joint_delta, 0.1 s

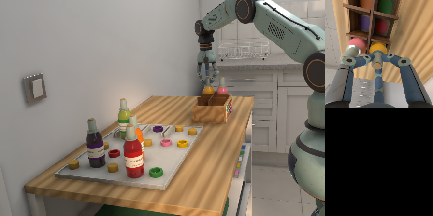R joints 46 50 54 3 72 -28, 456 -474 160, -1 -2 -100, 95 -32 0, 19, tips 0 -20 146, 13 7 145, -15 9 145. Torso joints 304. Base. Camera 127 1021 478, 34 -90 -28, -94 -34 -8

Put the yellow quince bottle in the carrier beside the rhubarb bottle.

R500500499500501500501t500498500i502501500m498502500 B500500500
